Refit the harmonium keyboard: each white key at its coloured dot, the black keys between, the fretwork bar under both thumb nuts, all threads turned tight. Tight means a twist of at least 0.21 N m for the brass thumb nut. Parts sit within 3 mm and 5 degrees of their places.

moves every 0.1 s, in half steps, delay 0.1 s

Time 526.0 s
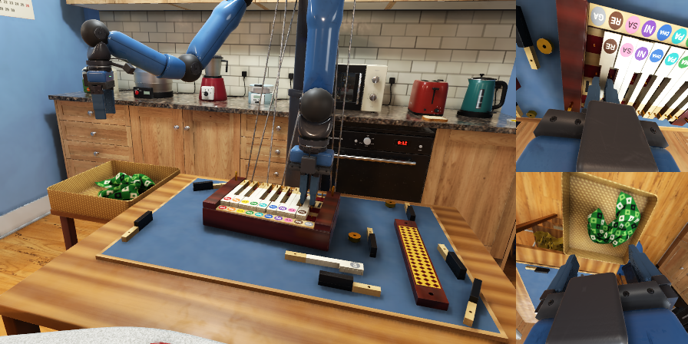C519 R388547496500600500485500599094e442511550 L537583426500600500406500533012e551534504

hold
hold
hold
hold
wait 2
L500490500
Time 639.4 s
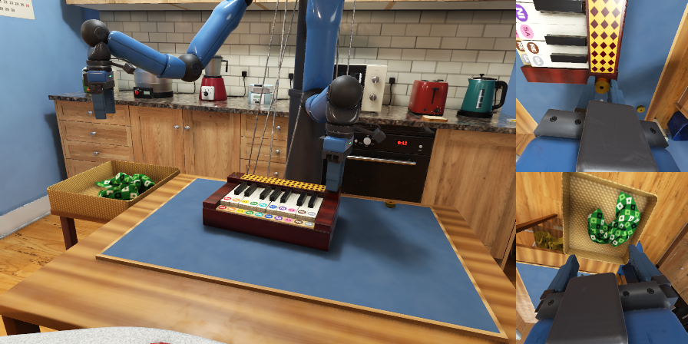C519 R388547496500600500485500599094e442511550 L554576434500600500557501582027e552533513

L500500500500566500508
hold
hold
hold
hold
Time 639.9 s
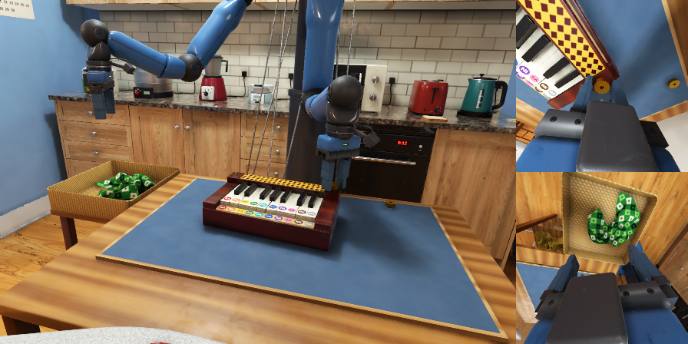C519 R388547496500600500485500599094e442511550 L554576434499600500590501544035e552533513

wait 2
L500500500500452500500
L500500500500404500500
L500500502500388500500
L500498502500388500500
L500498500500388500500
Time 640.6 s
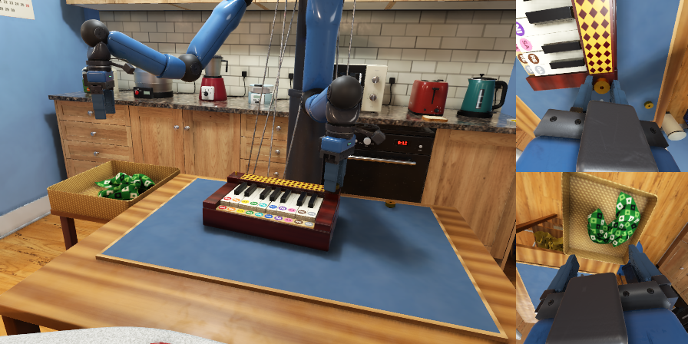C519 R388547496500600500485500599094e442511550 L554576434500600500551501586035e552533513

L500500500502386500500
L500500500500386500500
L500500500500388500500
L500500500500386500500
L500498500500386500500
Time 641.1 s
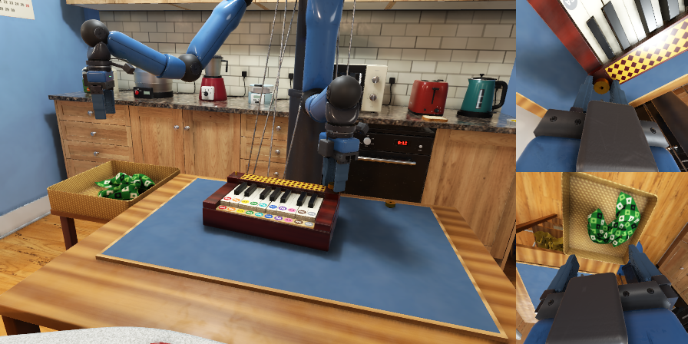C519 R388547496500600500485500599094e442511550 L554576434500600500447500585035e552533513

L500498500500388500500
L500500500500388500500
L500500500500386500500
L500500500500386500500
L500500500500388500500
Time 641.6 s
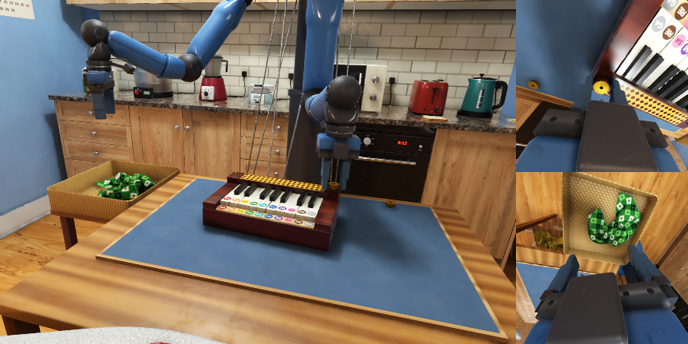C519 R388547496500600500485500599094e442511550 L554576434500600500400500492035e552533513

L502500500500388500500
L502498500500386500500
L500498502500386500500
L500500502498386500500
L500500500498388500500
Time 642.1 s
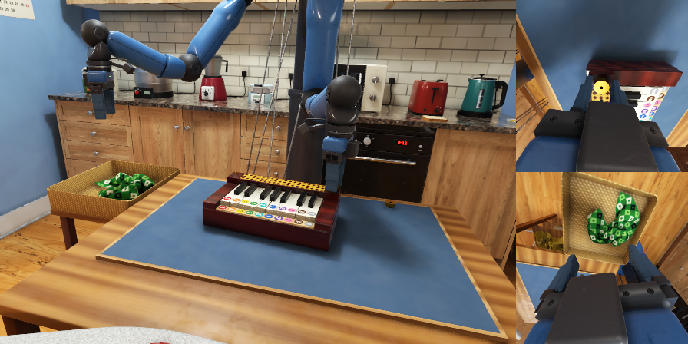C519 R388547496500600500485500599094e442511550 L554576434501600500461501408035e552533512

L500500500500388500500
L500500500500388500500
L500500500500386500500
L500498500500394500483
L500498500500436500500
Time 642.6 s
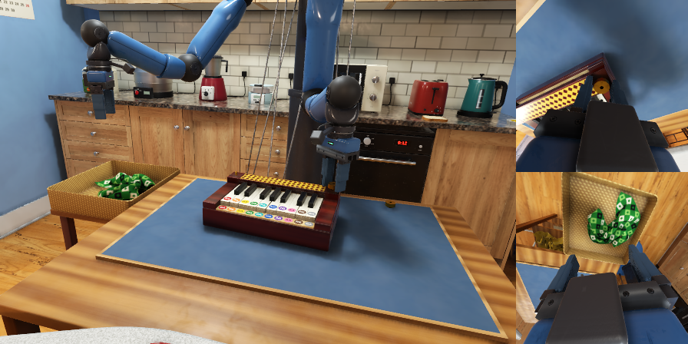C519 R388547496500600500485500599094e442511550 L554576434500600500564500423035e552533512

L500500500500478500500
hold
hold
hold
L500500500500510500500
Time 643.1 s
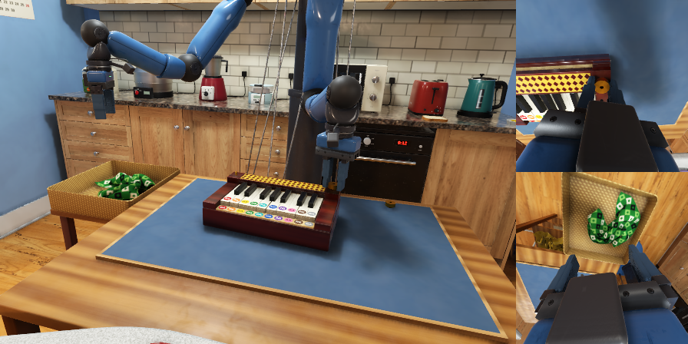C519 R388547497500600500485500599094e442511550 L554576434500600501583500445027e552533512

L500500500500550500500
L500500500500592500500
L500500500500608500500
L500500500500612500500
L500500500500614500500
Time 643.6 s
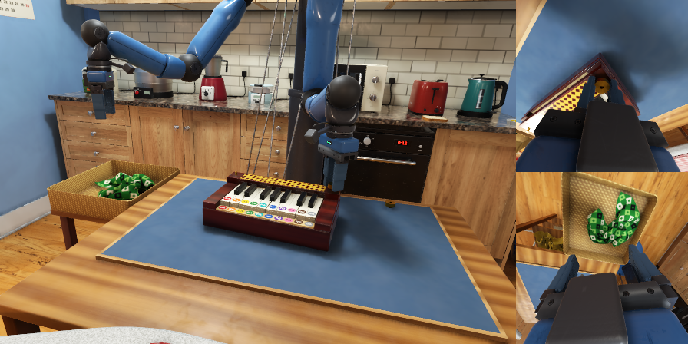C519 R388547497500600500485500599094e442511550 L554576434501600500529500404027e552533512

L500500500500612500500
L500500500500612500500
L500500500500614500500
L500500500500614500500
L500500500500612500500
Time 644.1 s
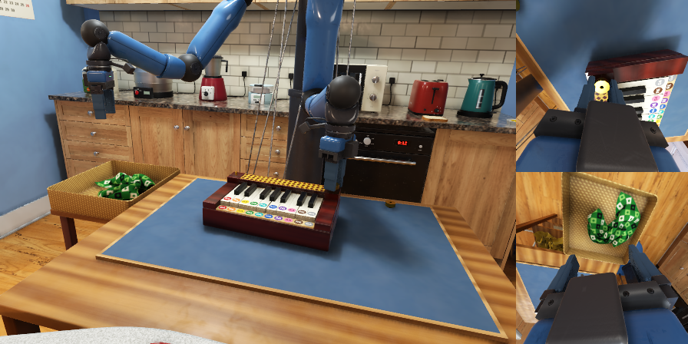C519 R388547497500600500485500599094e442511550 L554576434500600499428500431027e552533513

L500500498502614500500
L500500498502614500500
L500500498500614500500
L500500498500612500500
L500500498500612500500
